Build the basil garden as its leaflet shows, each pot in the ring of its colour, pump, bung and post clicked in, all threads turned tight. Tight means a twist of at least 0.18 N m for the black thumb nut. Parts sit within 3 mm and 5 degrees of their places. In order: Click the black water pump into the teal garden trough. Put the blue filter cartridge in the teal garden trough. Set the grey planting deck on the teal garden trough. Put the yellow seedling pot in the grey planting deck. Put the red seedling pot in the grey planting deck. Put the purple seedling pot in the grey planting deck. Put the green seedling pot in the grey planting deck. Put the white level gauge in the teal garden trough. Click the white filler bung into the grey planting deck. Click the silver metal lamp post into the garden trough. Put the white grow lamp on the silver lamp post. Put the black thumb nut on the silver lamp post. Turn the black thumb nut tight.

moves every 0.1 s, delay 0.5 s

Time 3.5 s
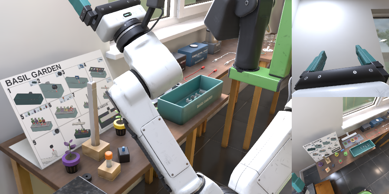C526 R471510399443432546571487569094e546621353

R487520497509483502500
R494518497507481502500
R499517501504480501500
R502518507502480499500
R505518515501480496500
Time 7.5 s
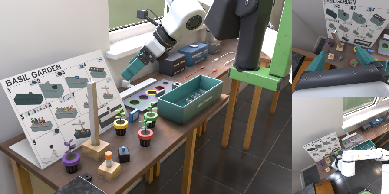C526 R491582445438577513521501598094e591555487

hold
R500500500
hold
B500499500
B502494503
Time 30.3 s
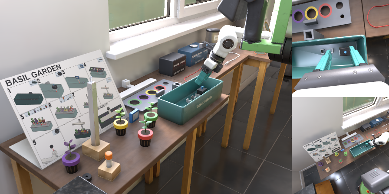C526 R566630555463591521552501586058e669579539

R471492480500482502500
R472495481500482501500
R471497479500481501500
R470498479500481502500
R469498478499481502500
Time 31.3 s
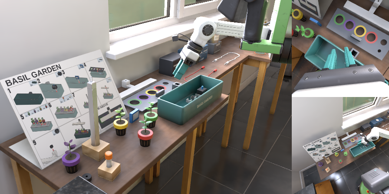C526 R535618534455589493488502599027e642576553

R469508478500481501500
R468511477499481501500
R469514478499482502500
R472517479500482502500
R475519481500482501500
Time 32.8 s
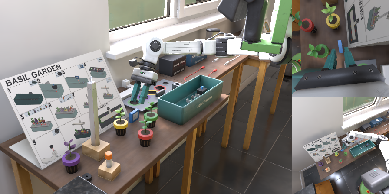C526 R494636504473586457416501554027e589589551

R498513495
R497517493
R496515493
R496514493
R497512494
R498507496
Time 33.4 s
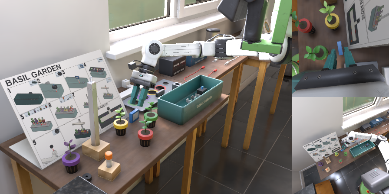C526 R494639503473586457416501554027e589591550

R499502499
hold
R500500500501500500473
hold
hold
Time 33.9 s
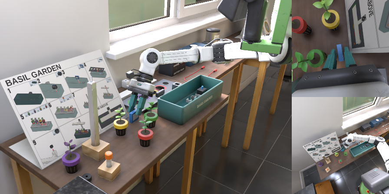C526 R492646499473586457416500554027e587594548

hold
hold
hold
hold
hold
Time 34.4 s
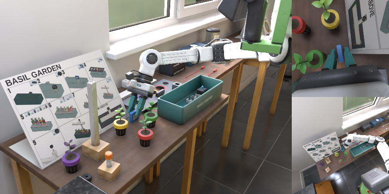C526 R492646499473587458416500554027e587594548

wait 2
R501488500e502499501
R501475501e500492503
R503463502500501500500e502482507
R506457504
R513454509499501500500
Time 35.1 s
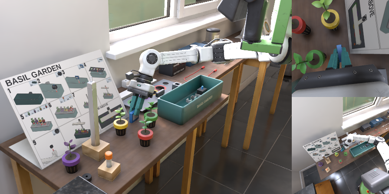C526 R492646499473587458416500554013e587594548

R522457515499501500500
R533468523500502500500
R541480528500502500500
R545489530
R546493531499501500500
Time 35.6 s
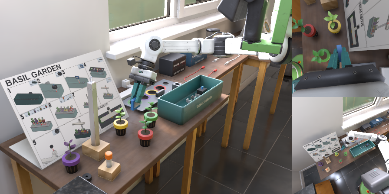C526 R495627502472587458417500555013e589585552

R546497532500502499500
R547499532500502499500
R547501531
R547503532500501500500
R546504532500502500500
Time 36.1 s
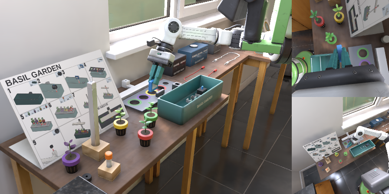C526 R516617516470586459419499558013e613581556

R545507531500502499500
R542515529500502499500
R537524525
R525532517500501500500
R512535509
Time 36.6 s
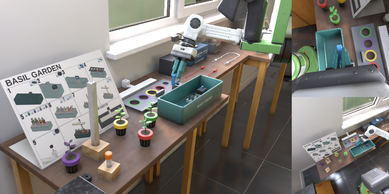C526 R540617533469586460421499561013e639584553

R504532503
R502524501
R501513500
R500504500
hold
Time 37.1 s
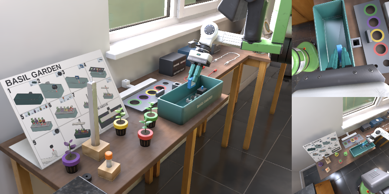C526 R556631544468586461422500563013e654591545

hold
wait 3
R500505499500501500500
R500511497
R500512497
R500510499
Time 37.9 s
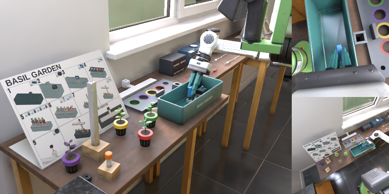C526 R556637544468586461422500563013e654594544

R500509500
R500509500
R500506500
hold
hold
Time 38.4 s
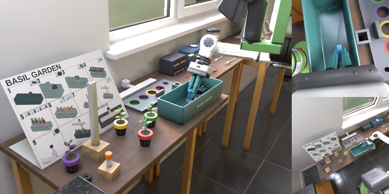C526 R556641544468586461423500563013e654596543

R500500500
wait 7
R500500500500500500515
hold
hold
hold
hold
hold
R500497500
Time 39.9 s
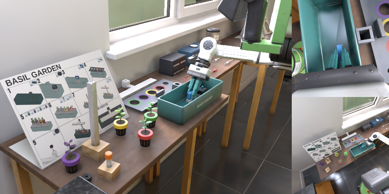C526 R556644544468586461423500563013e654598542

R501488501
R501478503500501500500
R499474504500503499500
R495474504500507498500
R491478503500512497500
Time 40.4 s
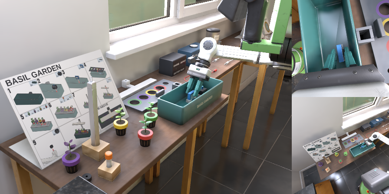C526 R556644544468586461423500563028e654597542

R488482504500516496500
R486485504500518495500
R484486504501519495540
R482488504501518496540
R480491505501518496540
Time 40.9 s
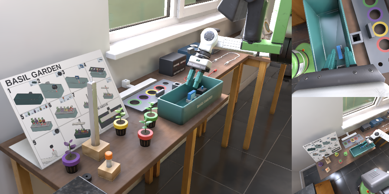C526 R555633545467587464428501569028e654592544

R482494505501518495540
R483496505501518495540
R484497505500518496534
R483498505500518496500
R482499505501518496500
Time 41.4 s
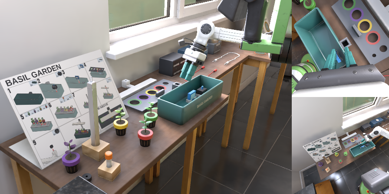C526 R546625548465591477457506590037e648582550

R481500504501518495500
R482500504501518495500
R483501504501518495500
R484502504501518496500
R485502504501518496500
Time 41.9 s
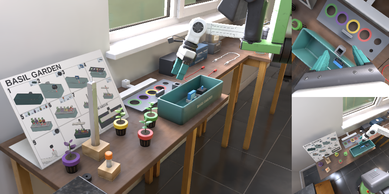C526 R537624550467594489489507599080e638575554

R486503504501518496500
R486506504501518495500e474498502
R487511503500518495500e474502501
R489515503500518496500
R494518503501517496500
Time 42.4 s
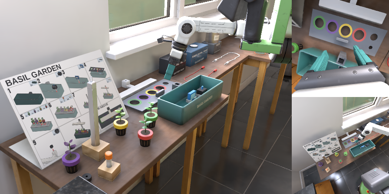C526 R528625553474596501523506597080e625570558

R497519502501514496500
R497521502501509498500
R497520501500503499500
R498512501
R500504500
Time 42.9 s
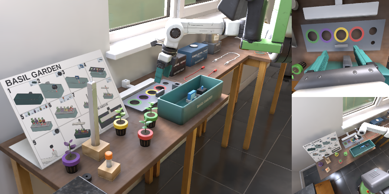C526 R522630554482598508551502586080e615570558

hold
hold
hold
R499506500
R499513501501500501500
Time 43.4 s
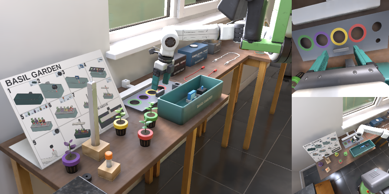C526 R521639555487599510560500580080e610573558

R499517502
R499516502
R498515502
R498513501
R499508500
hold
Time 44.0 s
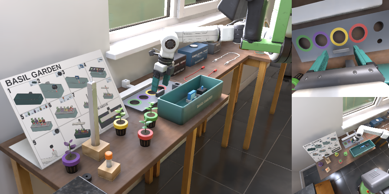C526 R520643555486598511560500580080e610576557

hold
R500499500500500500467
hold
hold
hold
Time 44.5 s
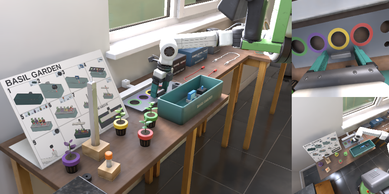C526 R520649556486598511560500580080e609579557

hold
hold
hold
hold
hold
hold
